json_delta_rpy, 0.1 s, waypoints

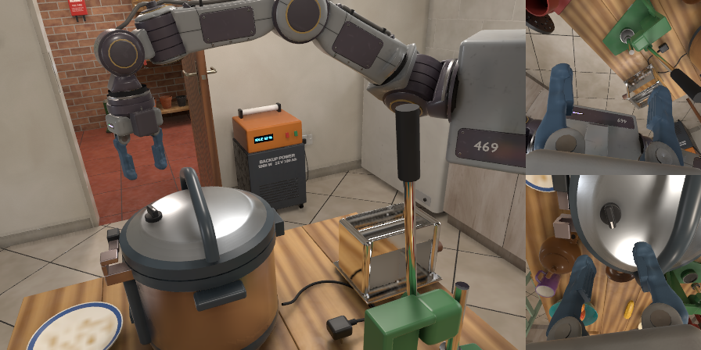R 421 -529 369, -1 1 -100, -98 22 1, 36. L 368 22 560, 0 0 -100, 0 -100 0, 72. Base. Camera 768 -14 603, -72 -56 -41, -59 81 -8

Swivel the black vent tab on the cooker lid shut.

{"right": {"position": {"x": 0.8, "y": 0.0, "z": -3.5}, "rotation": {"roll": -0.3, "pitch": -0.2, "yaw": -1.4}, "grip": 0.49}, "base": {"forward": 0.1, "left": 0.1, "turn_left": 0.0}}
